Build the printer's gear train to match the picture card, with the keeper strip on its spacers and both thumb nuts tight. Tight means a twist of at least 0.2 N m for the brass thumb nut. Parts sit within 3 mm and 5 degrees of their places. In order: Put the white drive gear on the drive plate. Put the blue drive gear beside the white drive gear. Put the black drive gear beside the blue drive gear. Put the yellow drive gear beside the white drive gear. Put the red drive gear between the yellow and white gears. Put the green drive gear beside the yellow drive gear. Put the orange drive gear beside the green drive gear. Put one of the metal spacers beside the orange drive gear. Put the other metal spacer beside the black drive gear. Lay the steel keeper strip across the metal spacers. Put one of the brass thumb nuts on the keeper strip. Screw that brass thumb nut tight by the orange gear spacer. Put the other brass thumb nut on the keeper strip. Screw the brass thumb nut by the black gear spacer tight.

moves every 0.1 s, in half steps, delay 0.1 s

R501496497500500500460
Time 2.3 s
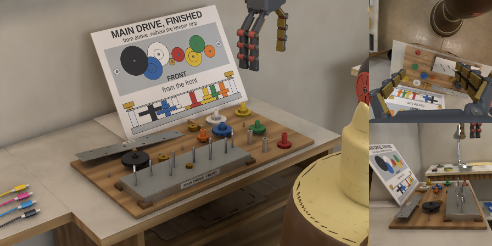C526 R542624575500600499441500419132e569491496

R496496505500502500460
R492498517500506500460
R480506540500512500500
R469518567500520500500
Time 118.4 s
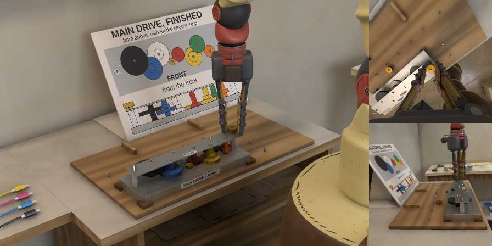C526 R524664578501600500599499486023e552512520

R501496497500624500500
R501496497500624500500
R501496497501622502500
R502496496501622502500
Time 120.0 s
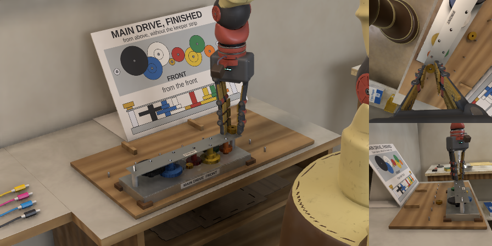C526 R524665578501600500414501552023e552512520

R499494498501622502500
R499494498503624501500
R499494498504624502500
R499494498504624502500
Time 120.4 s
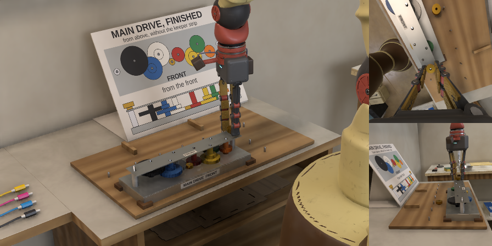C526 R524665578502600499486501599023e552512520

R499494498503622501500
R499494498503614501500
R499494498503574501500
hold
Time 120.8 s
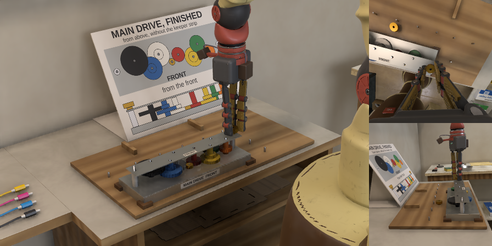C526 R524665578501600500566500575023e552512520

hold
hold
R501494497500500500513
hold
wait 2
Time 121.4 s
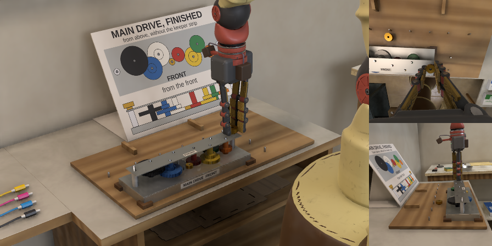C526 R524665578501600500575500566023e552512520

hold
hold
hold
hold
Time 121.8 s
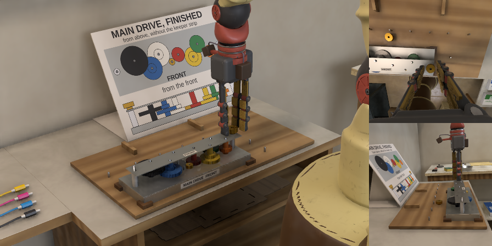C526 R524664578501600500575499566036e552512520

R501498497500474500500
R501496497500428500500
R501496497500392500500
R501496497500378500500
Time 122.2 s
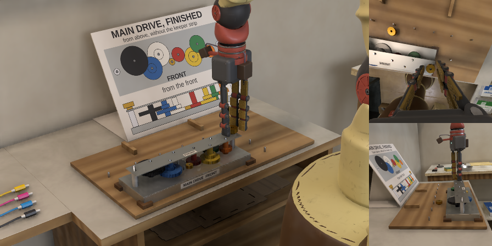C526 R524664578501600500558500581036e552512520

R501498497500376500500
R501496497500378500500
R501496497499378498500
R501496497499378498500
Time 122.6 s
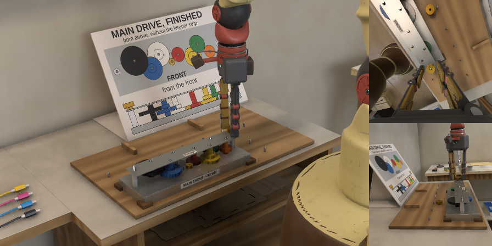C526 R524664578501600500474500597036e552512520

R501498497500376500500
R501498497500376500500
R501496497500378500500
R501496497499378498500
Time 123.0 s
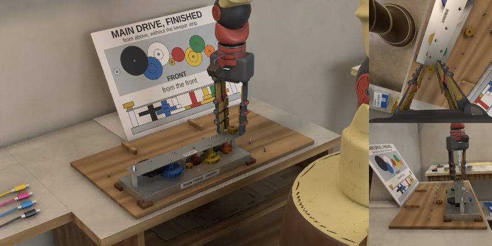C526 R524664578501600500409500541036e552512520

R502496499499378498500
R501498497500376500500
R501496497500376500500
R501496497502378499500
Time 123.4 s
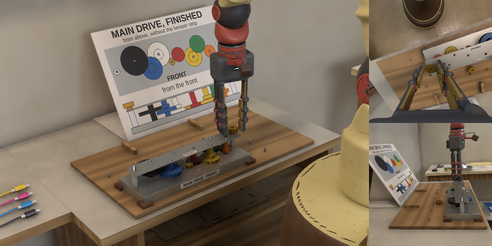C526 R524664578501600500410500456036e552512520

R501496497502378499500
R501498497499376498500
R501496497499376498500
R501496497499378498500
